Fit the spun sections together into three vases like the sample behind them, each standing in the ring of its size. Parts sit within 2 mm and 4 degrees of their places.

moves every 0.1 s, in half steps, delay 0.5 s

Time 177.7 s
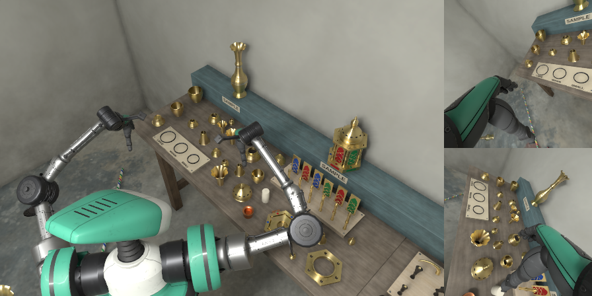C546 R504735471500600500486500599096t515488623i521606624m504606625r487607622l472604602e547721380 L397728491500600500514499401096t515512623i521394624m504394625r487393622l472396602e338715420

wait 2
Li501500500r500511501l500502501
Li502500500m501500500r500542494l502524507
Li502500500m502500500r502563467l506554496
Lr503551448l507561468
Ll504537454
Ll502511463
Ll500500484
Lr500499495l501500495
Ll500500498
Ri501500500r500489501l500498501
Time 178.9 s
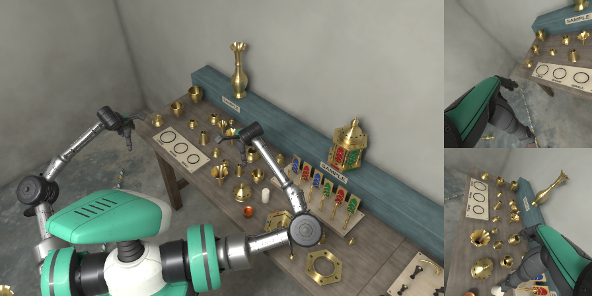C546 R504735471500600500486500599096t515488623i521606624m504606625r487607622l472604602e547721380 L397728491500600500514499401096t515512623i523394624m506394625r489457591l477450598e338715420

Ri502500500m501500500r500458494l502476507
Ri502500500m502500500r502437467l506446496
Rm502500500r503449447l507439468
Rr502477457l505461455
Rl501489465
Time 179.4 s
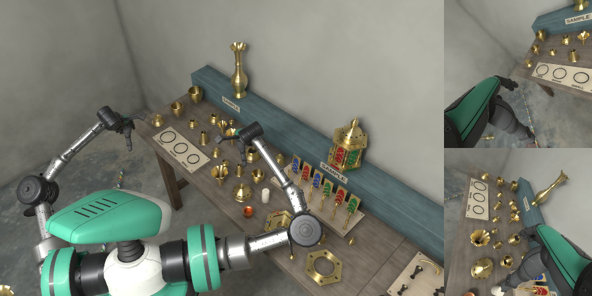C546 R504735471500600500486500599096t515488623i521606624m504606625r487606622l472604602e547721380 L397728491500600500514499401096t515512623i523394624m506394625r490460567l479461560e338715420

Rr500500496l500501484
Rr500500498l500501494
R501492497r500501495l501500497 L501490497e503506505
R500474496r500501496e503486501 L500472496502500499500e514512511
R500454496503500501500r500500498e504466498 L502452495e523508510
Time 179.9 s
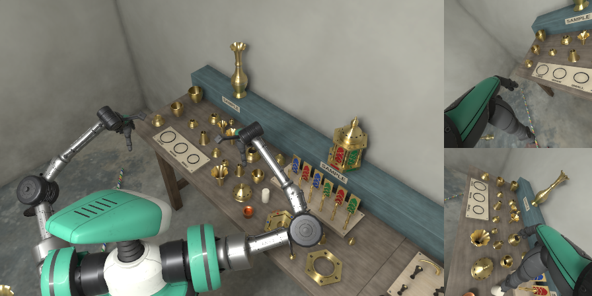C546 R504735471500600500486500599096t515488623i523606624m506606625r490540574l479538577e547721380 L397728491500600500514499401096t515512623i523394624m506394625r490460566l479461560e338715420

R500446496r500500499e500444491 L500444496e530494505
R501446497e496432488 L500446496e533490503
R500456500e495436491 L500460500e530492502
R500466504e499444494 L498470505e530494500
R498482505499500498500e500454496 L499484507e526500498
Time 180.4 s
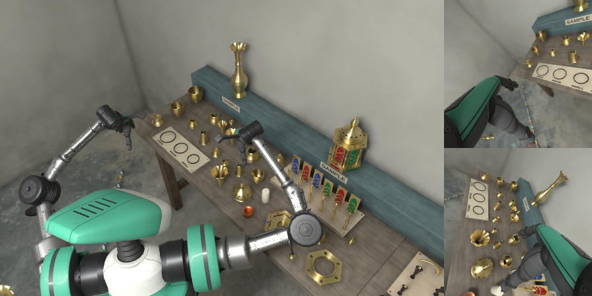C546 R504731471500600501486499599096t515488623i523606624m506606625r490540567l479539560e547717380 L397724491501600500514500401096t515512623i523394624m506394625r490460566l479461560e341716422

R500496504e500476500 L498498505498500501500e522512502
Re499496503 Le513516504
R499504503498500501500
hold
R499496498
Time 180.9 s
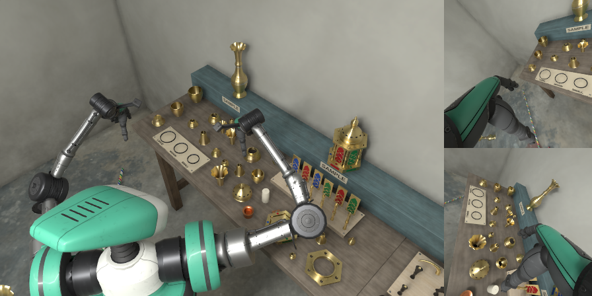C546 R504720471500600501486499599096t515488623i523606624m506606625r490540566l479539560e546703378 L397712490501600500513500401096t515512623i523394624m506394625r490460566l479461560e347714422

B500500499
B503501493
B508503484
B513506474
B518508464
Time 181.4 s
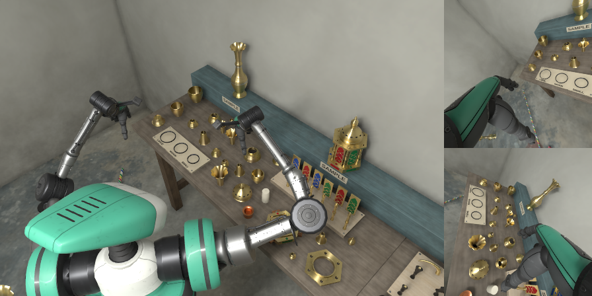C546 R504720472500600500486500599096t515488623i523606624m506606625r490540566l479539560e546700378 L397713491500600499513499401096t515512623i523394624m506394625r490460566l479461560e350716423

B523509454
B527510446
B531511438
B534512432
B537513426
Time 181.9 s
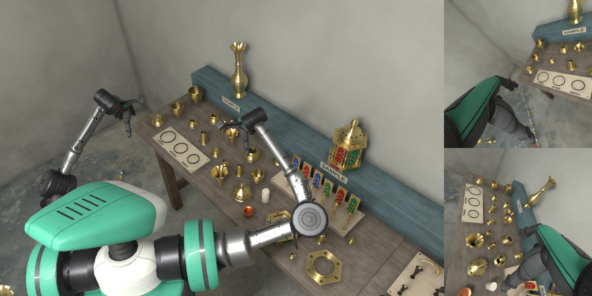C546 R508719470500600500490500600096t515488623i523606624m506606625r490540566l479539560e546700375 L402712494500600500509500400096t515512623i523394624m506394625r490460566l479461560e352716428

B539513422
B541514419
B541514418
B541514417
B541514418
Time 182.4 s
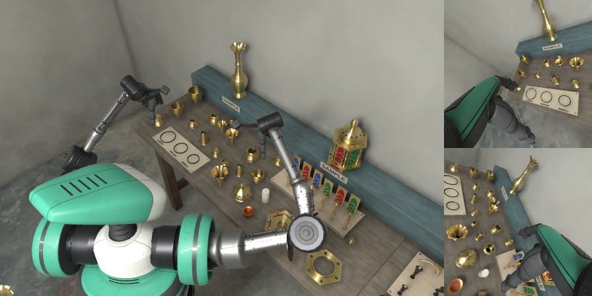C546 R526719465500600500511500599096t515488623i523606624m506606625r490540566l479539560e544700364 L427712510500600499488499401096t515512623i523394624m506394625r490460566l479461560e365716456

B540514421
B538513425
B535512430
B532512436
B528511443
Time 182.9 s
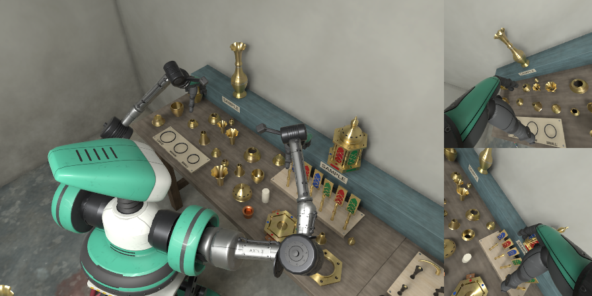C546 R548719451500600500540500592096t515488623i523606624m506606625r490540566l479539560e536700349 L467712524500600499460499408096t515512623i523394624m506394625r490460566l479461560e392716489

B524509451
B519507460
B515506469
B510504479
B505502490
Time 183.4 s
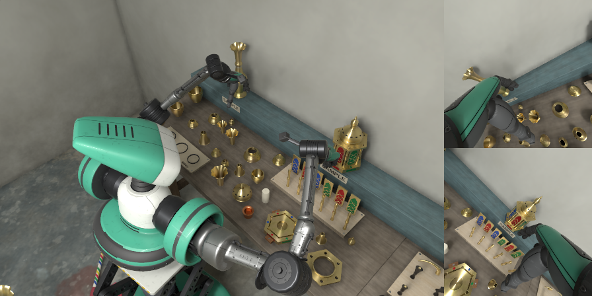C546 R566719432500600500564500577096t515488623i523606624m506606625r490540566l479539560e524700337 L509712524499600499435499424096t515512623i523394624m506394625r490460566l479461560e430716514

hold
hold
E504500
E521501
E550501
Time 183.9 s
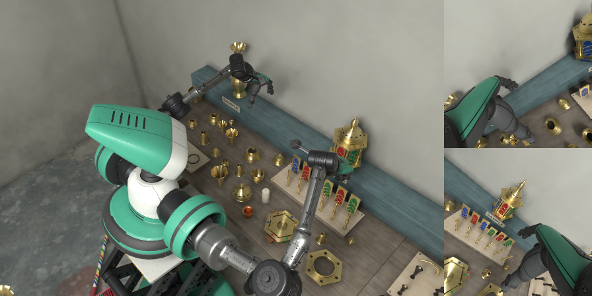C546 R572719422500600500573500568096t515488623i523606624m506606625r490540566l479539560e519700334 L526712521499600500427499432096t515512623i523394624m506394625r490460566l479461560e443716519

E584502
E615503
E637504
E646504
E642504
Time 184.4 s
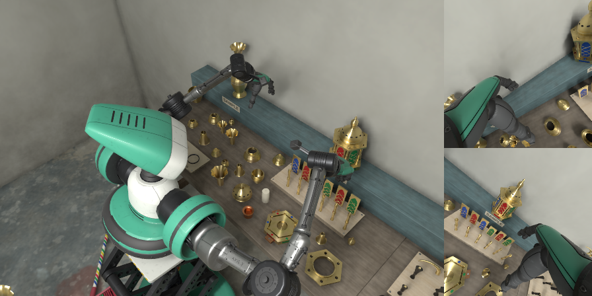C546 R571719422500600500573500568096t515488623i523606624m506606625r490540566l479539560e519700333 L526712520500600500427499432096t515512623i523394624m506394625r490460566l479461560e443716520

E625504
E596503
E560502
hold
hold
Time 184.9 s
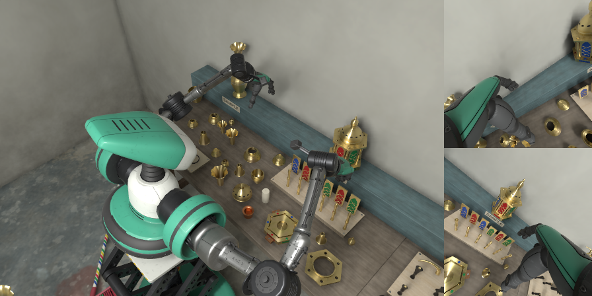C546 R572719422500600500573500568096t515488623i523606624m506606625r490540566l479539560e519700333 L526712521500600500427499432096t515512623i523394624m506394625r490460566l479461560e443716520

hold
hold
hold
hold
hold
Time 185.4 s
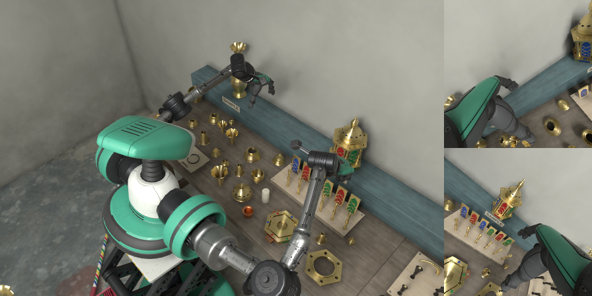C546 R572719422500600500573500568096t515488623i523606624m506606625r490540566l479539560e519700333 L526712521500600500427499432096t515512623i523394624m506394625r490460566l479461560e443716520

R501500497
R504506492501502502500
R509514484503506501500
R512522479503508503500e503534490
R512528481503508503500e503538490
R512534485502508506500e509546495
R509538495502506506500e519558506
R503542509e524560513
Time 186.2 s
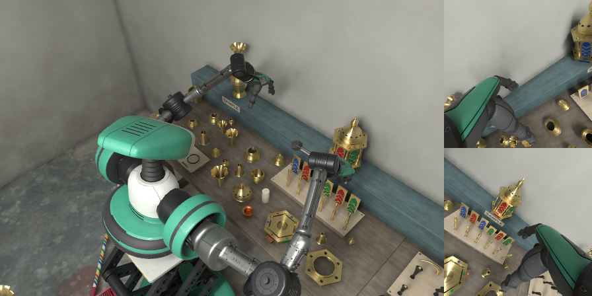C546 R572720421500600500574500567096t515488623i523606624m506606625r490540566l479539560e520701333 L526712521500600500427499432096t515512623i523394624m506394625r490460566l479461560e443716520

R498540524501500502500e527558522
R492534537499498503500e530554532
R487526547497494499500e530544538
R481514555496492495500e533532546
R481510553496492495500e527524541
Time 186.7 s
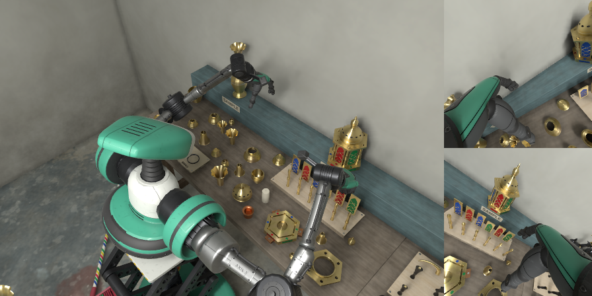C546 R575728418496600504578501563096t515488623i523606624m506606625r490540566l479539560e522713332 L526712521500600500427499432096t515512623i523394624m506394625r490460566l479461560e443716520

R482502546498494494500e522516539
R485498535498494494500e516508528
R488502521e511504519
R495498510499498498500
hold
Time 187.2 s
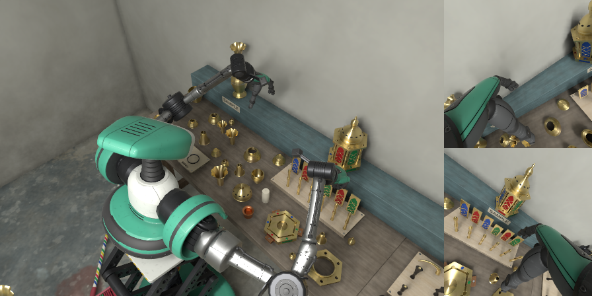C546 R572736430497600501575501566096t515488623i523606624m506606625r490540566l479539560e531727343 L526713521499600499427499432096t515512623i523394624m506394625r490460566l479461560e443717520

hold
hold
hold
hold
L484506508500498500500t500497501i501506501m500503500e482500515
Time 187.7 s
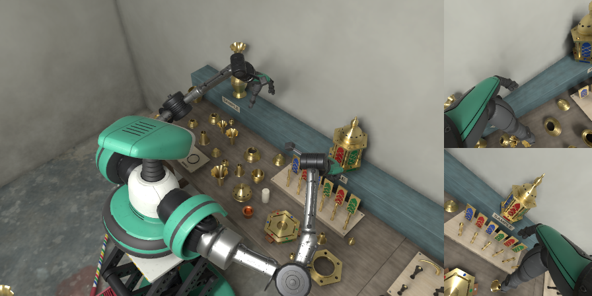C546 R570735436500600500573500568096t515488623i523606624m506606625r490540566l479539560e534728347 L526712521500600500427499432096t515512623i523394624m506394625r490460566l479461560e443716520

L466516516t500491501i501512501m500509500e458502532
L443528531500496500500t500488501i500514501m500512500e431506546
L425538539500494500500t500489500i500512500m500512500e410506553
L412544544500492500500t500489500i500509500m500512500e403518549
L408548545498492501500t500494500i500504500m500506500e406534540
L408544547498492501500t500493500i500503500m500505500
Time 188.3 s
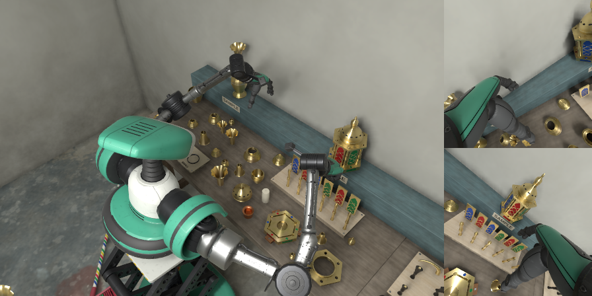C546 R570736436500600500573500568096t515488623i523606624m506606625r490540566l479539560e534728347 L524713522500600500427499432096t515511623i524398625m506396625r490460566l479461560e442716521

L408546547501492502500m500501500
L408546545501492502500t500488500i500506500m500506500r500500498l500500498
L408546545500492500500t500498500i500501500m500502500r500500499l501500500
L408546547500492500500t500501500i500499500
L410546547499492503500r500500501l500500501e393510491
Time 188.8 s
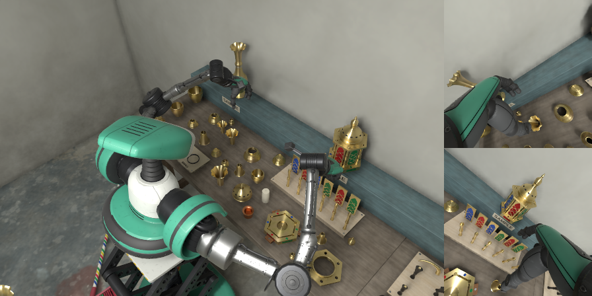C546 R570735436500600500573500568096t515488623i523606624m506606625r490540566l479539560e534728347 L504724533500600500431500427066t515494624i524414626m506412625r490460566l479461560e420721533

L410548547499492503500
L410546547500492500500
L408546545500492500500t500501500
L408546545500492500500
L410546547500492500500
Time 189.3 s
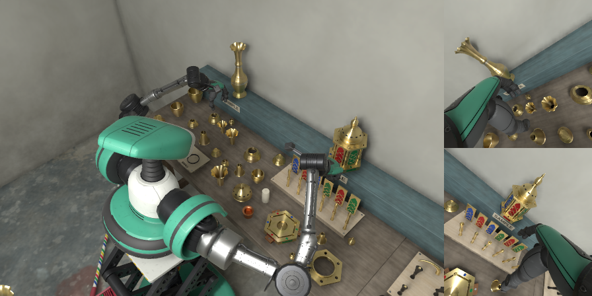C546 R570736436500600500573500568096t515488623i523606624m506606625r490540566l479539560e534728347 L480737546500600500437500422058t515489624i524416626m506416625r490460565l479461559e393730537

L410546547501492502500
L410546547501492502500
L410546547500492500500
L408546547500492500500
L408546545500492500500
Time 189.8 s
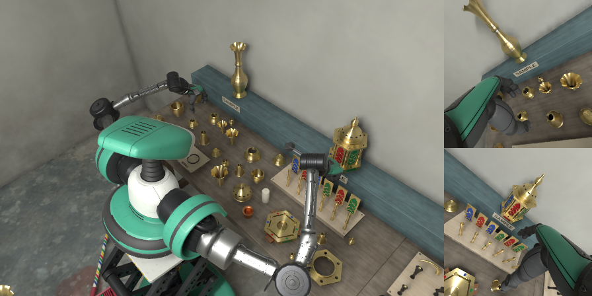C546 R570736436500600500573500568096t515488623i523606624m506606625r490540566l479539560e534728347 L456749559500600500443500418060t515491624i524416626m506415625r490460566l478461560e364728530

L408548545500492500500
L410548547500492500500
L410548547500492500500
L410546547500492500500e486490477
L412546544500492500500
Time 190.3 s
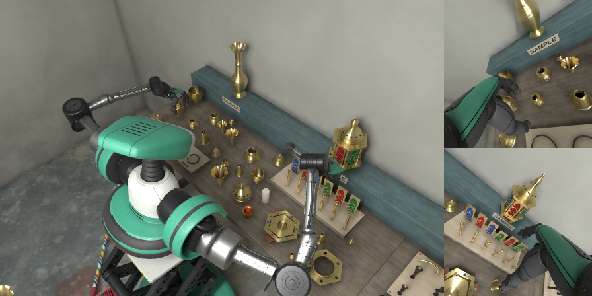C546 R570736436500600500573500568096t515488623i523606624m506606625r490540566l479539560e534728347 L432762572500600500449500414060t515491624i524416626m506415625r490460566l478461560e344715516

L421544541500492500500
L446542528
L473536514
L491524503
hold
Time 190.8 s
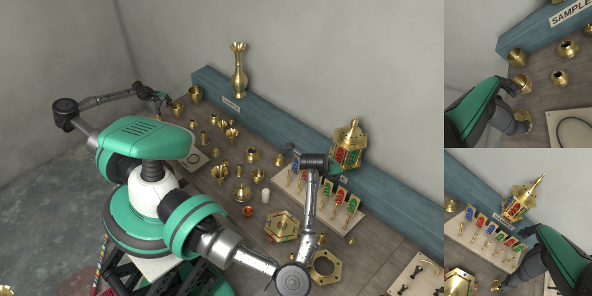C546 R570736436500600500573500568096t515488623i523606624m506606625r490540566l479539560e534728347 L409774585500600500455500410060t515491624i524416626m506415625r490460566l478461560e338707507

hold
L502498499
hold
hold
L503498501
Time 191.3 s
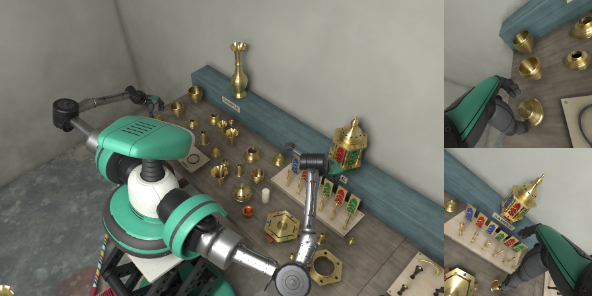C546 R570736436500600500573500568096t515488623i523606624m506606625r490540566l479539560e534728347 L399783590500600500458500409060t515491624i524416626m506415625r490460566l478461560e337708506

hold
L503498501
hold
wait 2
L497514499
L495528498t500497500i500502500m500503500
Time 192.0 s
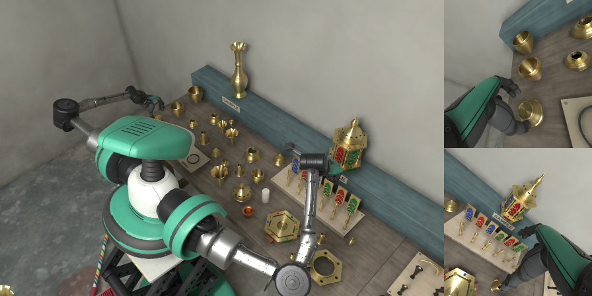C546 R570736436500600500573500568096t515488623i523606624m506606625r490540566l479539560e534728347 L399783590500600500458500409060t515491624i524416626m506415625r490460566l478461560e337708507

L497532497t500495500i500505500m500505500
L497528499502500499500t500495500
L500518500t500495500i500505500m501505500
L500506500t500496500i500505500m501505500
Lt500496500i500505500m500505500
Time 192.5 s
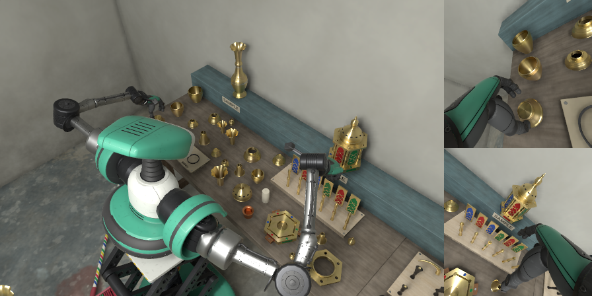C546 R570736436500600500573500568096t515488623i523606624m506606625r490540566l479539560e534728347 L399785590500600500458500409060t515491624i524416626m506415625r490460566l478461560e338708507

Lt500496500i500505500m500505500
Lt500496500i500506500m500505500
Lt500501500i500506500m500501500
Lt500498500i500501500m500501500
Lt500492499i499502499m500503499r500500498l500500499
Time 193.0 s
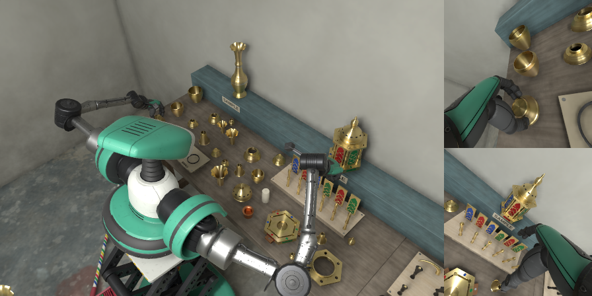C546 R570736436500600500573500568096t515488623i523606624m506606625r490540566l479539560e534728347 L399790590500600501458501409046t515484624i524423626m507423625r490460566l478461560e338709508

Lt501486498i499503499m500505498r500500497l501500497
Lt501490498
Lt501490498i500505499r500500497l501499497
Lm500506499r500500497l501499497
Lt500491499
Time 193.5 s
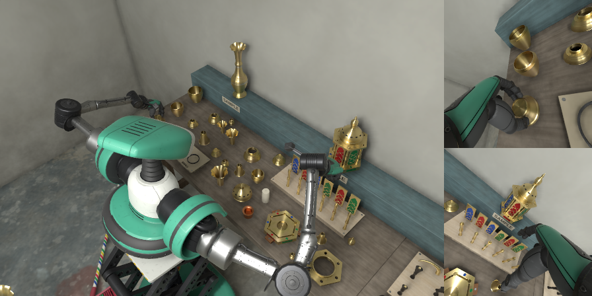C546 R570736436500600500573500568096t515488623i523606624m506606625r490540566l479539560e534728347 L399790590500600501458501409042t515484625i524428626m506426626r490460566l478461560e338709508

L500498500r500500497l500500498
L500496500
L500496500r500499497l500500498
L500496500t501493499i499503500m500504499l500499498
L500494500
L500492500r499499500l500499500
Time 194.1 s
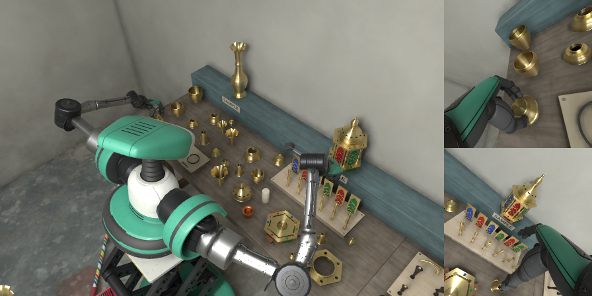C546 R570736436500600500573500568096t515488623i523606624m506606625r490540566l479539560e534728347 L399790590500600501458501409039t515481624i524428625m507427625r490460561l479460555e338709508

L500490500t500491499i500505499m499505499
L500486500t500490499m499506499r499499499l500499500
L500482500
L500478500
L499476498t500489498i499505499m500506498r500499499l500500499
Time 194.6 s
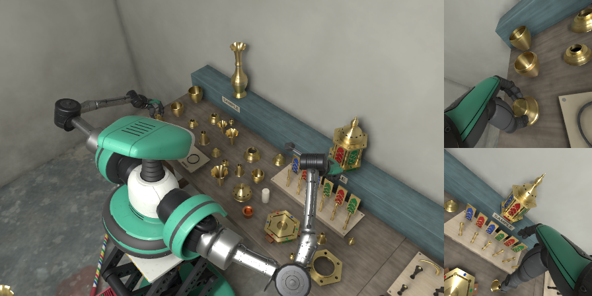C546 R570736436500600500573500568096t515488623i523606624m506606625r490540566l479539560e534728347 L399789590500600501458501409036t515480624i524429625m507428625r491459558l479459552e338708508

L500478500t500488498m500507498
L500482500t501486497i499506499
hold
L500496500
hold
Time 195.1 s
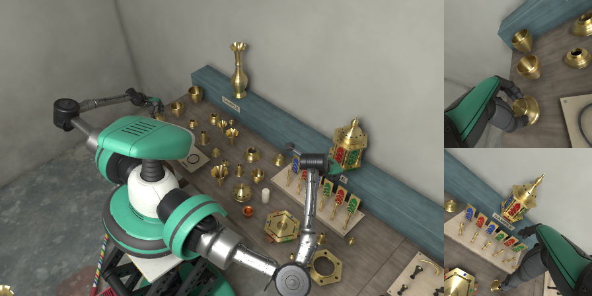C546 R570736436500600500573500568096t515488623i523606624m506606625r490540566l479539560e534728347 L399785590500600501458501409036t515480625i524430625m506429626r490458557l478458552e338708507

hold
R499488504t500503501i500494501m500497500 L501486496
R496480512500504500500t500508501i500489501m500492500 L504476488500502500500
R490492531500510500500t500512501i501486501m500488500 L517476469500510500500
R482510551500518500500t500512500i501488500m500488500 L529486450499520498500
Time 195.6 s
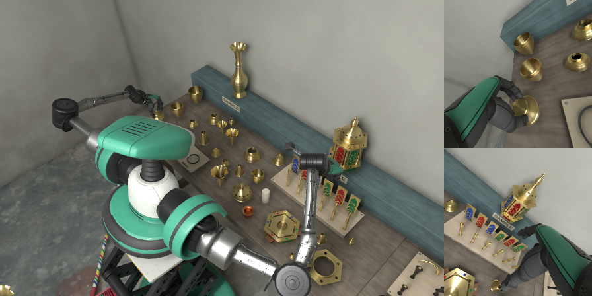C546 R570736436500600500573500568096t515488623i523606624m506606625r490540566l479539560e534728347 L399782590500600501458501409035t515479624i524430625m506428626r490457556l478458551e337707506

R475526574498524501500t500511500i500489500m500488500 L539492429500528500500e485490469
R470534589499530498500t500512500i500491500m500488500 L548496413500532500500
R467538599499532498500t500507500i500495500m500494500 L550496408499534498500
R467538599499532498500t500505500i500497500m500495500 L547496411499534498500
R466536597499532498500m500498500 L539502429499528498500
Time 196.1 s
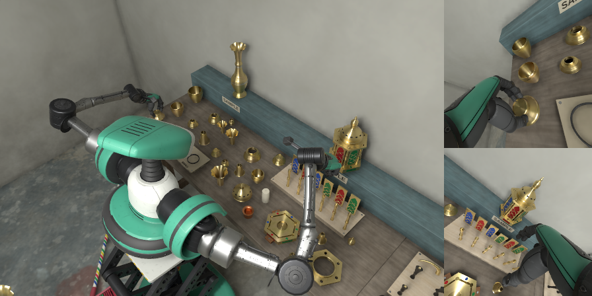C546 R569734440500600500576500565082t515498624i524592626m506596625r490540566l479539560e536729351 L401778585501600501454501411035t515479624i524430625m506428626r490457556l478458551e336705504

R466538597500532500500t500511499i499494499m500494499r500500498l500501498 L527512450499520498500
R467538599500532500500t500501500i500499500m500499500r501500500l500501500e487504608 L515522471499512498500
R467538599499532498500t500509499i500496499m500495499r500500499l500500499e479498607 L507530485
R468538596499532498500t500496500i500503500m500501500r500500501l500500501 L504520494
R468538594501532497500
